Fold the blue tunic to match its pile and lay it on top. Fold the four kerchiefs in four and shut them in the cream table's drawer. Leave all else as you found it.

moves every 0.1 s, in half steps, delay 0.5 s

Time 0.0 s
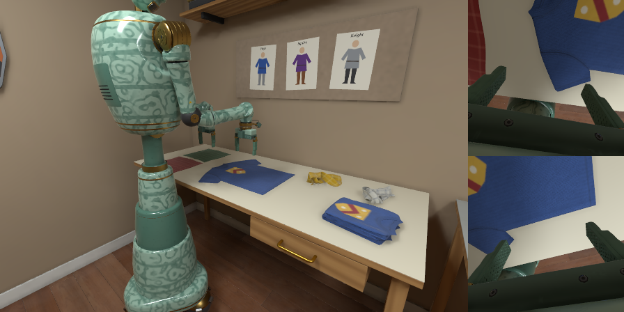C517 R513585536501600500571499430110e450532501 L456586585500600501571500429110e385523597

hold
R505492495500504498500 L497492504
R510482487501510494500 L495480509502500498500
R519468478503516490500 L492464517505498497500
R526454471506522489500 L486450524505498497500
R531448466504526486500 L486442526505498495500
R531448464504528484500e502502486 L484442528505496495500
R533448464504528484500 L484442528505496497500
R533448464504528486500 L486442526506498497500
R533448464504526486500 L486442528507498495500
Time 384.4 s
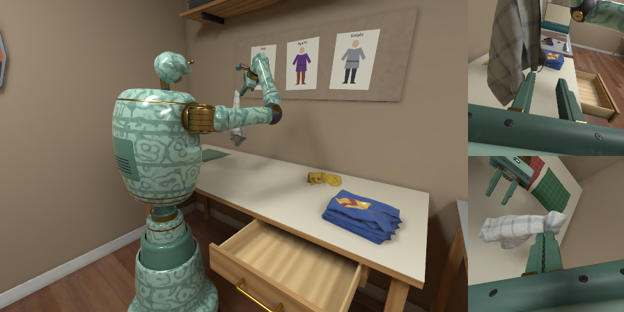C517 R508511572459570559494433574001e538530497 L480557567583511445445504417031e384599578

L527500482
L533500478
L536500477
L536502477
L536502475e536502477
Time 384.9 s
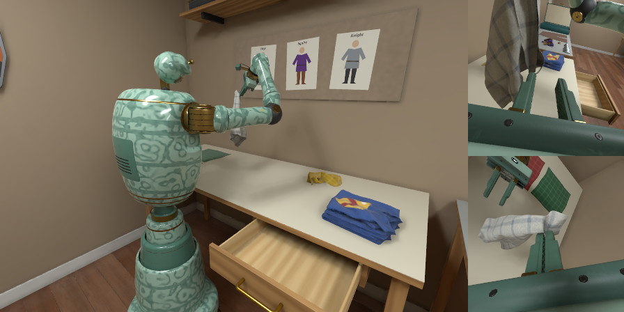C517 R508511572459570559494433574001e538530497 L482557566583511445445504417026e386600578

L534502474500500498497
L527502480500500498497
L520502487
R498498500 L509500493
hold
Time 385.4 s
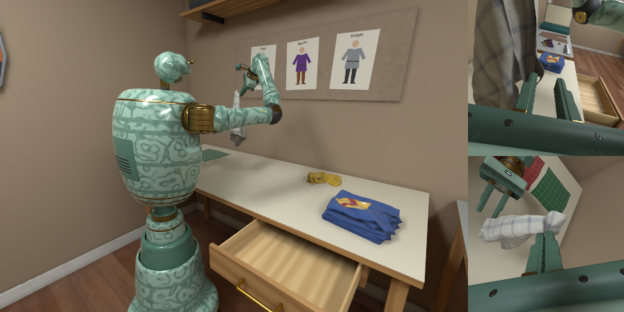C517 R508511572459570559494433574001e538530497 L492557560583510445445504417026e395600574

hold
hold
hold
hold
hold
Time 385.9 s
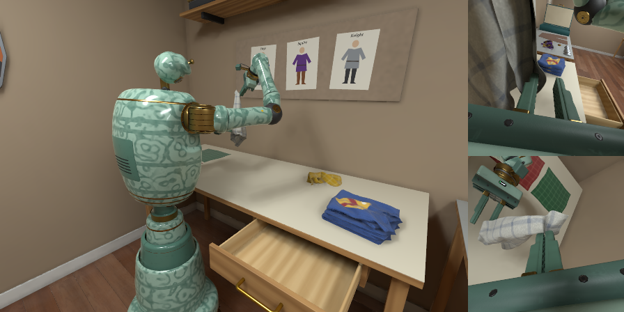C517 R508511572459570559494433574001e538530497 L496558556583510445445505417023e398600571

hold
hold
L500498498500500500491
hold
L500498500
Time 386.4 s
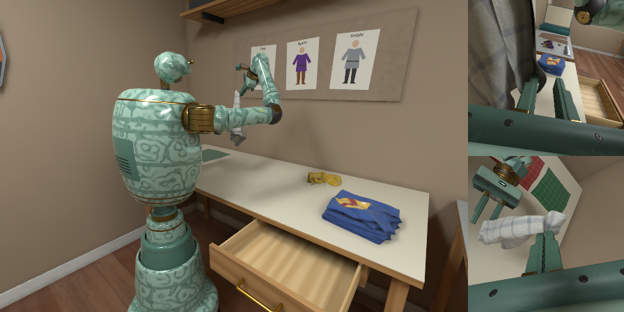C517 R508511572459570559494433574001e538530497 L496558557583510445445505417023e398600571

hold
L498500500500500500486
L500500500
hold
hold
hold
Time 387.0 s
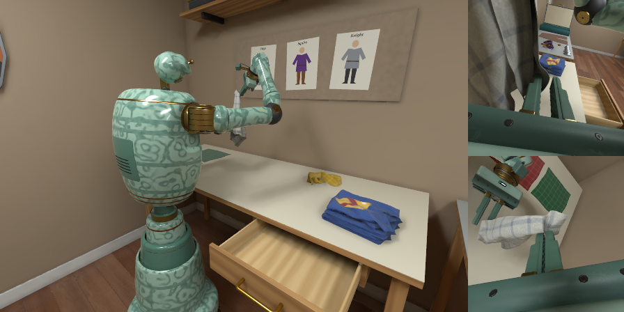C517 R508511572459570559494433574001e538530497 L497557557583510445445505417014e399600571

hold
hold
hold
R499504494496504501500 L491498505505500505500
R500510486492510503500 L480498511510500512500
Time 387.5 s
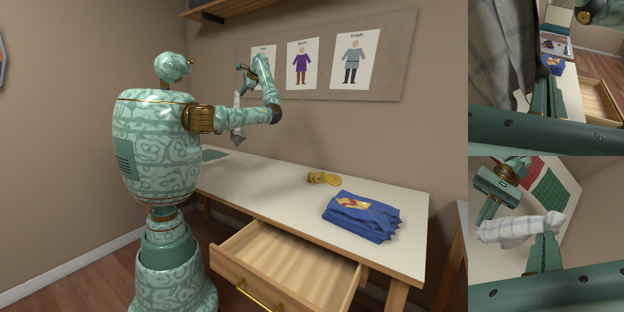C517 R508511572459570559494433574001e538530497 L497557557583510445445505417002e399600571

R499514480487514504500 L471496516514502518500
R497518475483516506500 L465496521517502521500
R500520474481518505500 L462496523519502523500e488460571
R500522472481518505500 L460496523521502523500e488454569
R500522472483518506500 L460496523521504523500e486446569
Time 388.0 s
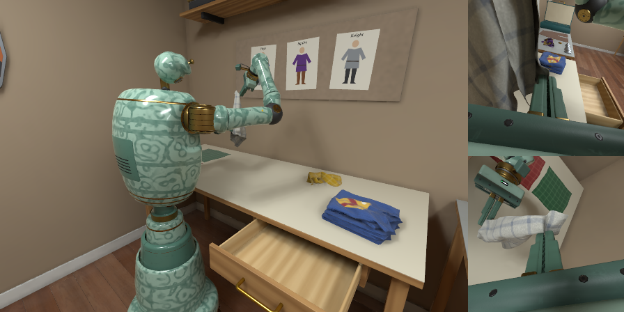C517 R508512571461571558497436576001e539530495 L495557558583515446445506417002e398598575

R498520471483518506500 L460494523519504523500
R496522473481518505500 L460494523519502525500
R493526475481518505500 L460496525519502525500
R489532476481518503500 L460496525519502523500
R485536480481520503500e504500486 L458494524519502523500
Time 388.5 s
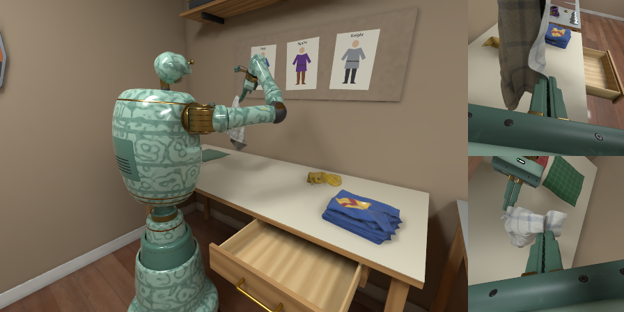C517 R508517564466577553512448584001e542528489 L486557564577539449442508419002e394590590

R478540483482522501500e501500496 L458494524519500523500
R474544484482524499500 L458494524517500523500
R472548486482524499500 L456494524517500523500
R467552487482524501500 L456496524517500523500e484444524
R465554489482524499500 L458496524517500523500
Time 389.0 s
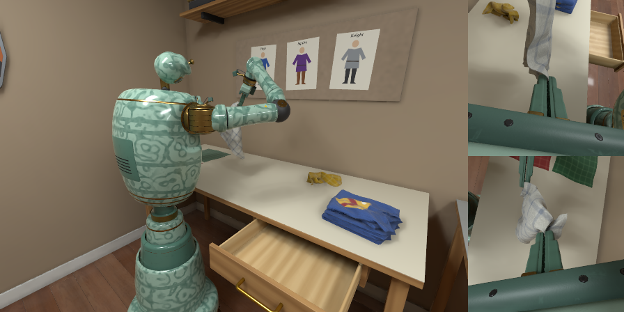C517 R506525558471584545530463588001e543525483 L475556570565564458439509421002e389572607

R465554489482522499500 L458494524517500523500
R465552489482524499500 L456492524517500523500
R465552489482524499500 L458494522515498520500
R471542490484518500500 L465496517514498518500
R479528493490512501500 L476496513510500514500
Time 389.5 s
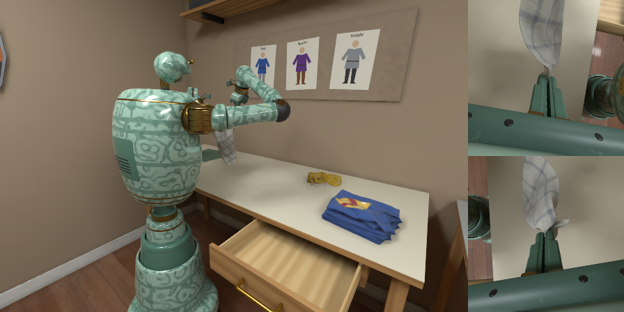C517 R498539554480591536550478584001e544525482 L463555577549582470438509422002e384555616

R490514497494508501500 L487496506
L496498501
hold
hold
hold
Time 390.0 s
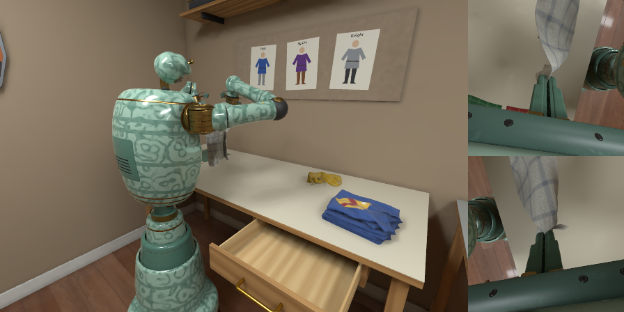C517 R490552552486596524566491575001e542524487 L453553584533593483437509423002e379540619

hold
hold
hold
hold
hold
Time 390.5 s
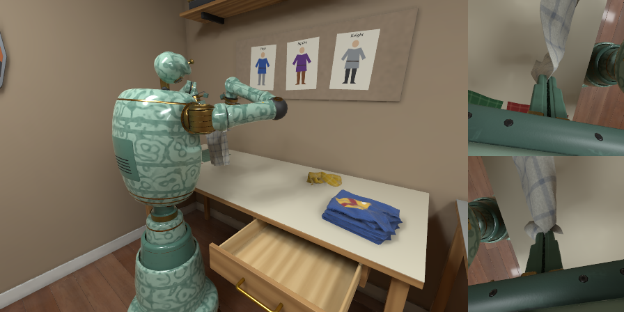C517 R489553551487596523568492573001e542523488 L452553584531594484437508423002e378538620

hold
hold
hold
hold
hold
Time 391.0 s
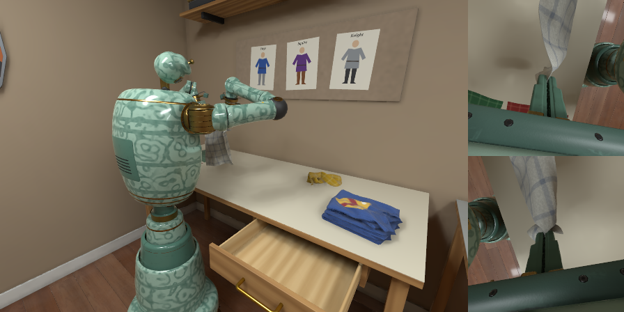C517 R489553551487596523568492573001e542523488 L452553584531594484437508423002e378538620

hold
hold
hold
hold
hold
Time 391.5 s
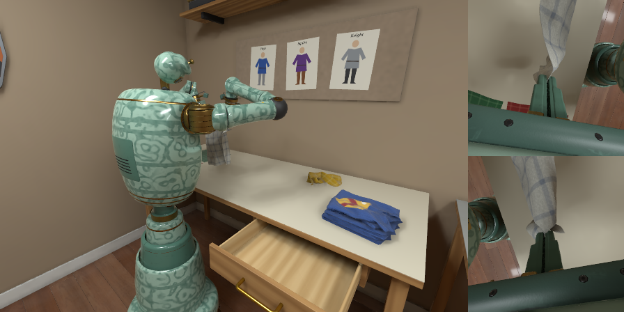C517 R489553551487596523568492573001e542523488 L452553584531594484437508423002e378539620

hold
hold
hold
hold
hold
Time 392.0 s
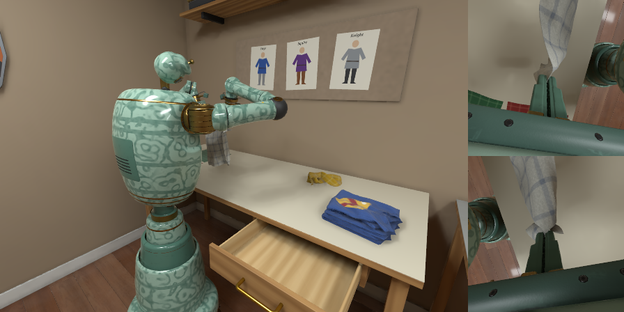C517 R489553551487596523568492573001e542523488 L452553584531594484437508423002e378538620

hold
hold
R491508489 L491508491501502504500
R483518477496498501500 L482518483501502506500
R474526466494498501500 L471526474501502510500
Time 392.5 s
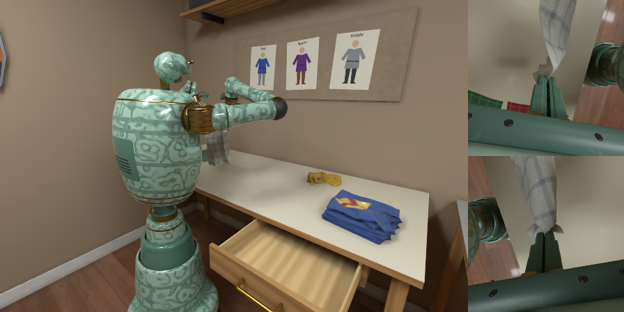C517 R489553551487596523568492573001e542523488 L452553584531594484437508423002e378538620

R467532459492498501500e502516498 L464534469500502512500e494508499
R469538461492498503500 L468538471500502514500
R478540473492496503500 L477540479500504514500
R492540487492498501500 L489540494500504512500
R506542503492498499500 L503542508499502508500
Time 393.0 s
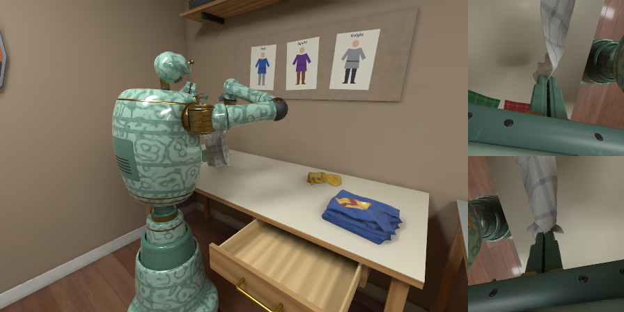C517 R486557547486597521567494574001e542525487 L448557581527595484435506424002e377539620

R518542519494498499500 L517544523499502508500
R526544528496500499500 L526546532499502508500
R532546531496500499500 L529544534499500506500
R532544533494500499500 L529544534499500506500e518536490
R530544532 L529544536499502506500e522538489
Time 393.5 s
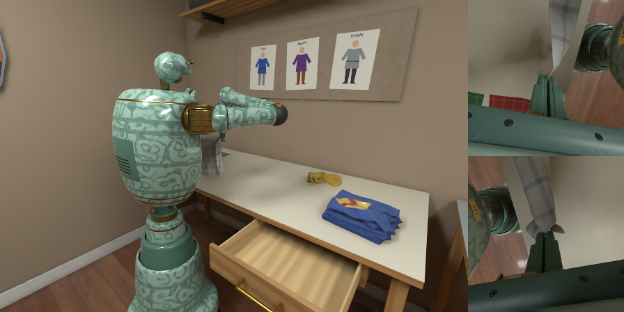C517 R482567541485598514566500575001e542530487 L443567577517597484434499425002e377541619

R530544532496500497500 L529544536499502506500
R530544532496500497500 L529546534499500506500
R528546532496500497500 L529546534499500506500
R528548532e486538514 L530546532501502506500
R528548530499500496500e484538512 L530548532501500504500
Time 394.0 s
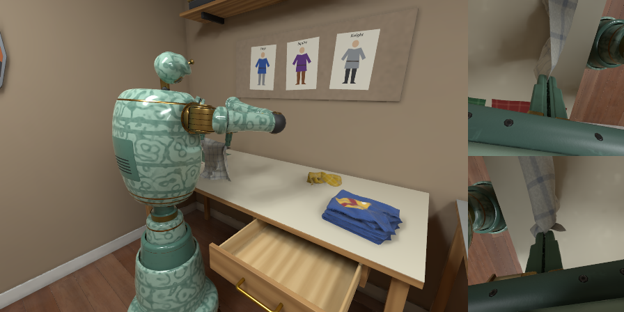C517 R489579550485599508565504576001e541538489 L450579586509598482433492426002e380550618

R528548530499500496500 L528550532501500504500
R526548530499500496500 L528548532501500506500
R526548530499500496500 L528548532503500506500
R526548530499500496500 L528548532503500505500
R526548530499500496500 L528550530501500504500e538528477
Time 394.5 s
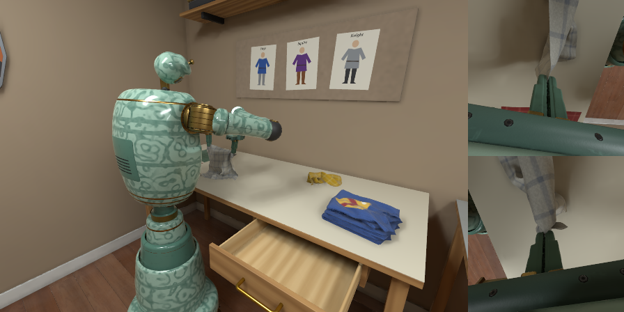C517 R498594560487599504565505576001e537549493 L460594596502598481433487427002e389559614

R526548530499500496500 L526550530501500506500e542526474
R526550530497500495500 L528550530501500508500
R524550528497500494500 L528550530503502508500
R524550528499502494500 L528550530503500510500
R526550530499500494500 L528548530503500510500
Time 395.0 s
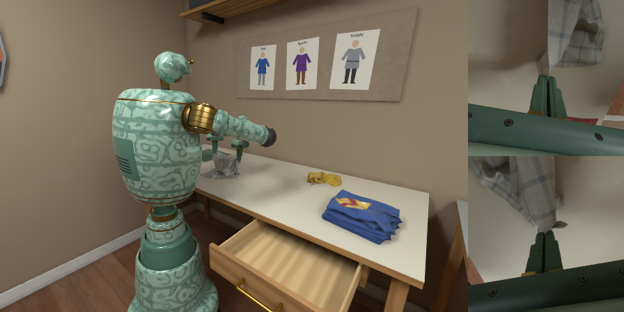C517 R506608568491600502565505576001e532557498 L467608605496598481434483427002e398566608

R526548530501500492500 L528548530501500508500
R524544530503500492500 L528546530499500506500
R517532523503500494500 L523534523499500504500
R512520516505500497500 L516520516
R509512511505500497500 L506510513502500500500e562452462
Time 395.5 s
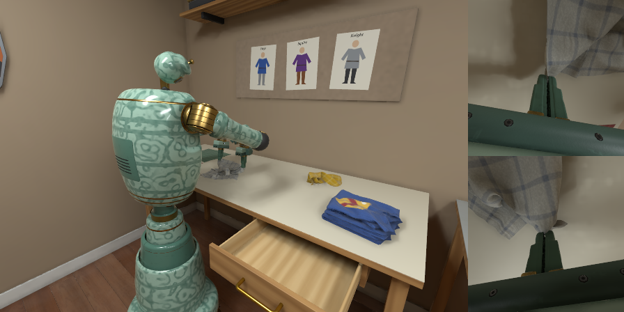C517 R513622576495600498565505576001e525563506 L475622613486597481435476428002e414567600

Le540466473
hold
hold
hold
R499488496 L503490494500500498500e460532529
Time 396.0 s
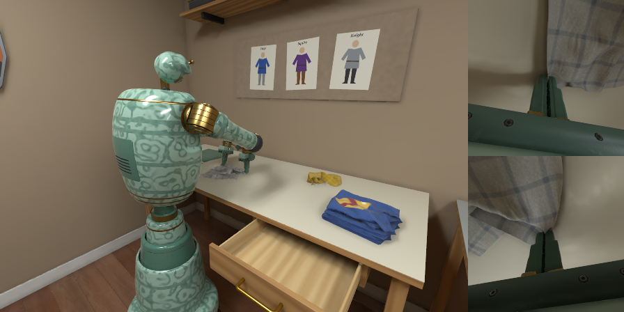C517 R518630581499600500565501576001e520565510 L479631619482596480436473428002e430560591

R495476493502502502500 L501480492501500494500e429554547
R491468493 L491472493503500492500
R490452488502500502500 L486450488506498489500
R488436484503500505500 L482434481508498485500
R486428482503500505500 L481426479508500483500
